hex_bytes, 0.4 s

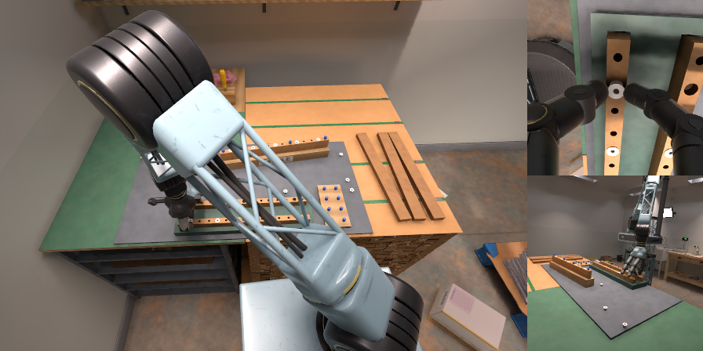R -271 850 441, -1 100 0, -4 0 100, 14, tips 0 -19 176, 30 110 168, 0 18 178, -30 111 167. Camera 939, 0 80 60, 100 0 0

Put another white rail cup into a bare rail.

801801815800800800E348007D680880080080080082D80A800800800
